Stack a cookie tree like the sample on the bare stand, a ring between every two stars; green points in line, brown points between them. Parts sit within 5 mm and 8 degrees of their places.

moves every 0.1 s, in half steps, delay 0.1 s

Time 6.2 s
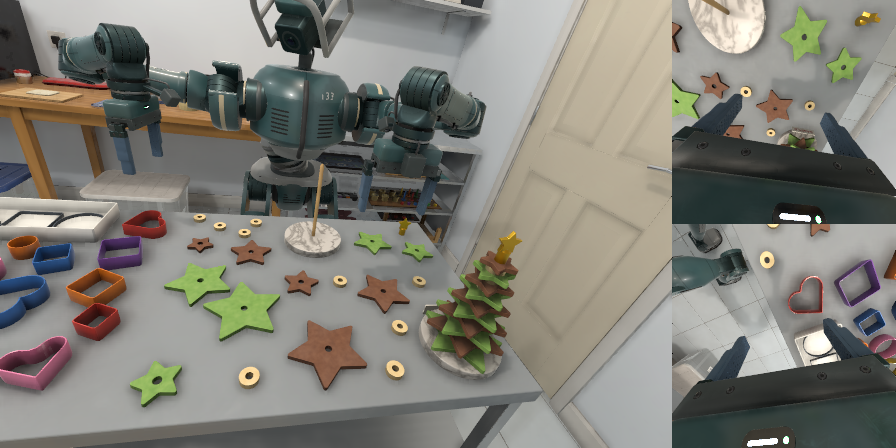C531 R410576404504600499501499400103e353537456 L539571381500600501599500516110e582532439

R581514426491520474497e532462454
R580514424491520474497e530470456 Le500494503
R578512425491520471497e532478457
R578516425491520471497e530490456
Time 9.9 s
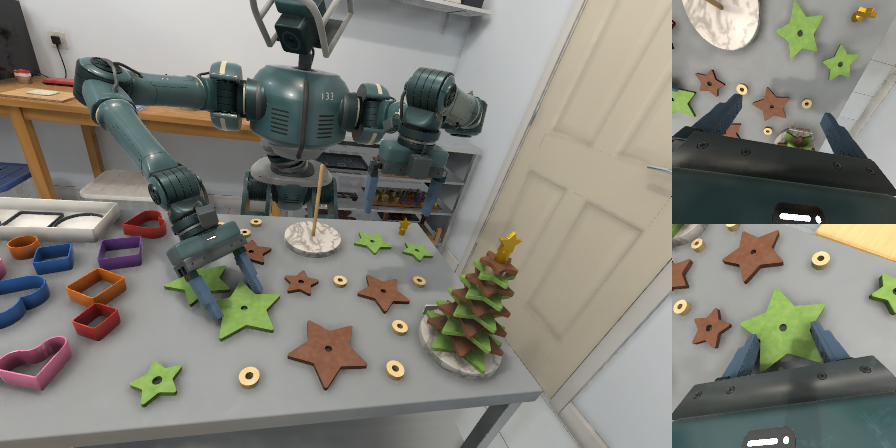C531 R474606344558571460443500418072e391540413 L541572380500600501599499517110e583532440

hold
R500496500
R500474503
R504446507499498498500e492470509
R511424525500492500500
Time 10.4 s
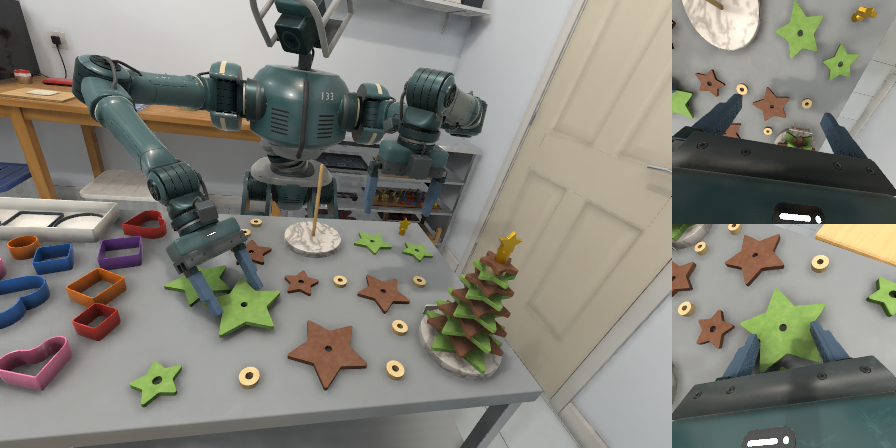C531 R474602344558571460443500418072e390539413 L541572380500600501599499517110e583532440

R516414544500484500500
R522410557500478500500
R525414563500476500500
R527418566500474500500
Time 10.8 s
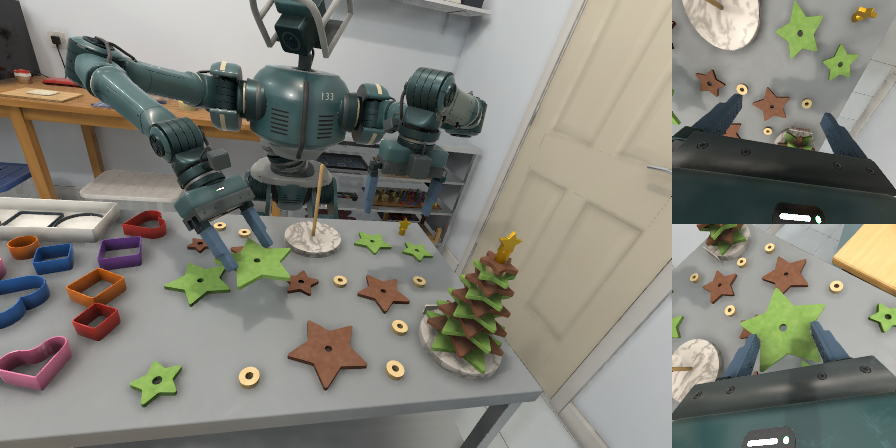C531 R478584353562571467453500412072e387532417 L541571380500600501599499517110e582532440

R527418569500474500500
R528420570500474500500e493472514
R528422573500474500500e498470513
R531426576500474500500
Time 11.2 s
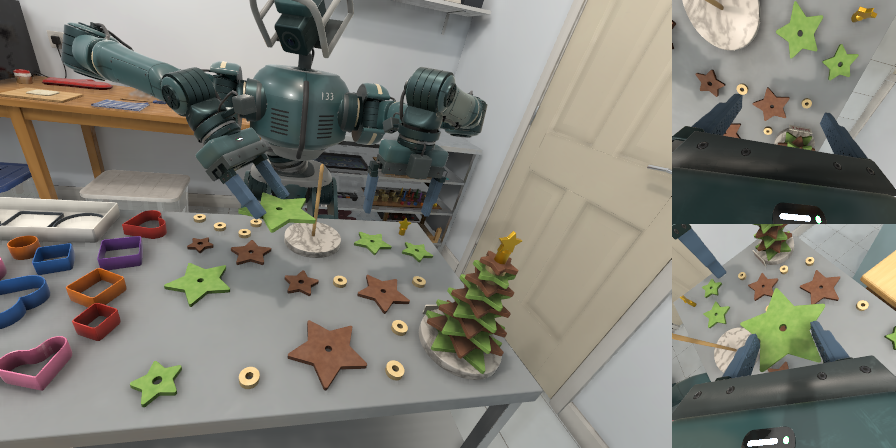C531 R483567368567571479470500405072e384527420 L541571380500600501599499517110e582532440

R532434581502476499500
R534444586502476499500
R538456591500474500500
R537476587500478500500
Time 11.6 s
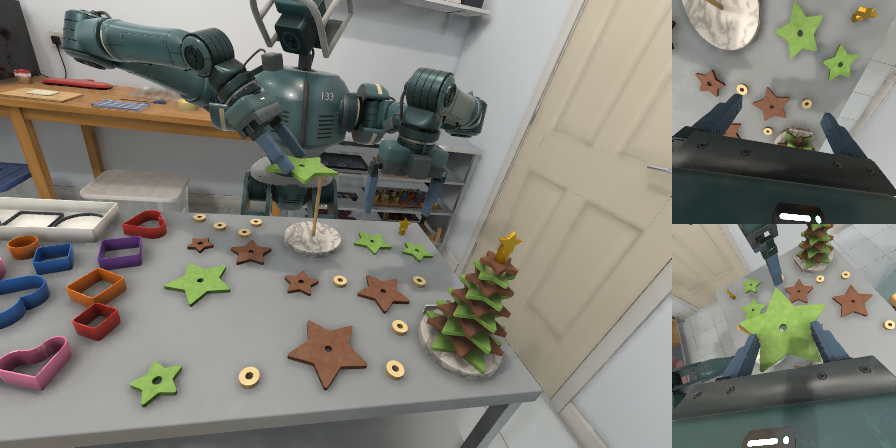C531 R490554385570571491488500401072e384522422 L541572380500600501599499517110e582532440

R532494578500484500500e510484502
R524506556500490500500e507486502
R516510534
R509510513
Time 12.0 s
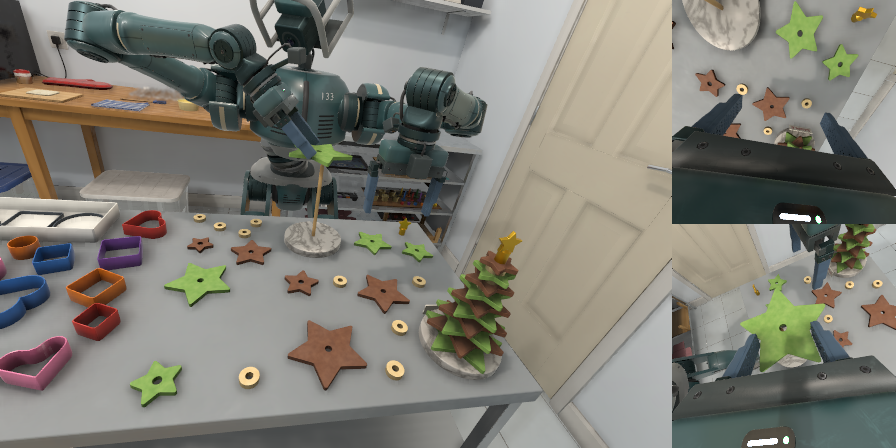C531 R496553399571571498498499400072e386518422 L541571380500600501599499517110e582532440

R505508503502500499500
R503506500
R500506500
R500502500
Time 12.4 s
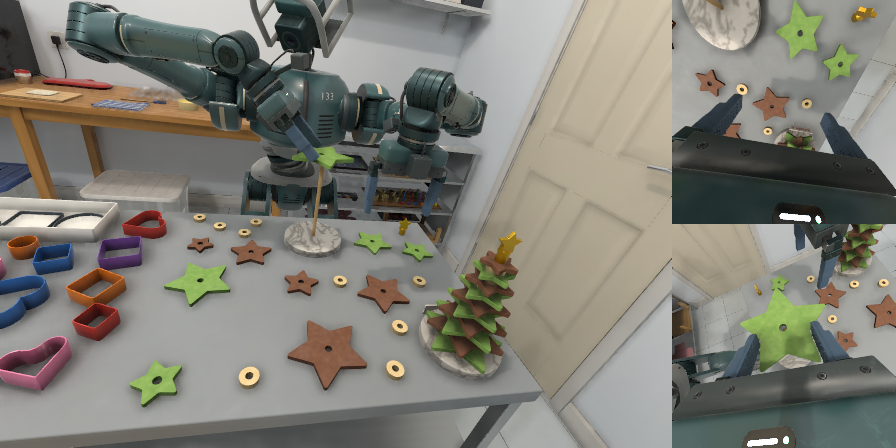C531 R497554400571570499498500400072e387518422 L541572380500600501599499517110e582532440

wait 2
R500500500
R500502500
R506506500
R508512501
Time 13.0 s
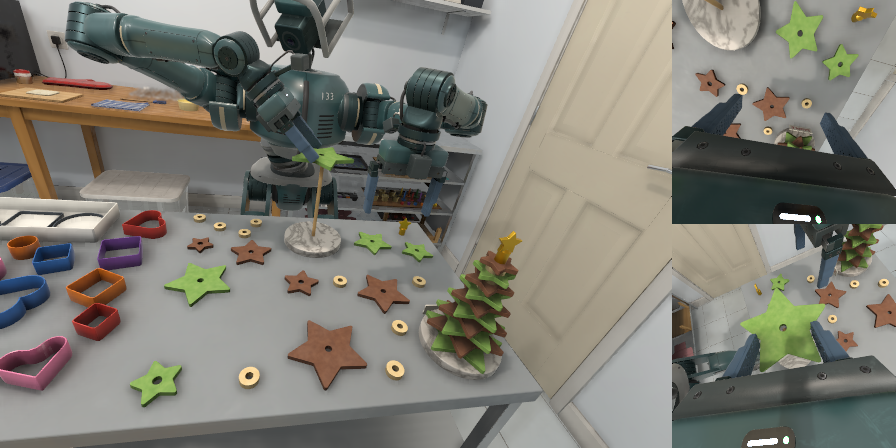C531 R497555400571571499498500400072e387518422 L541572380500600501599499517110e582532440

R507516502
R503518500
R500520500
R500526500
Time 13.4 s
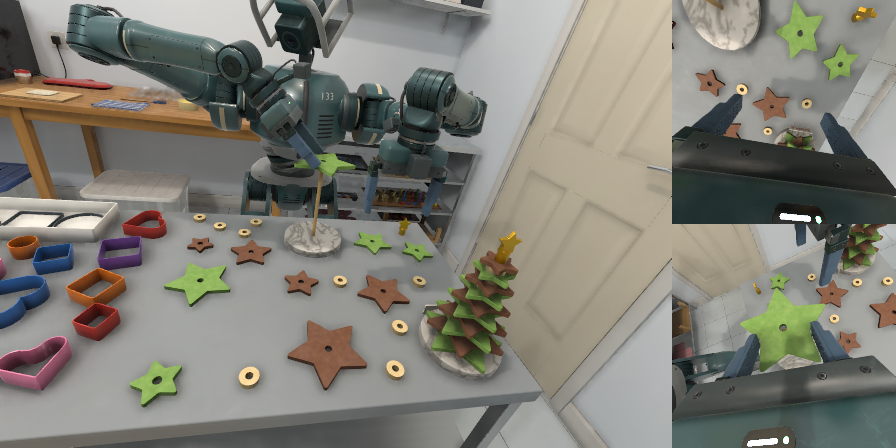C531 R499558400571571499498500400072e388519421 L541572380500600501599499517110e582532440

R499544498
R499566498
R500584500
R500596500e507524486
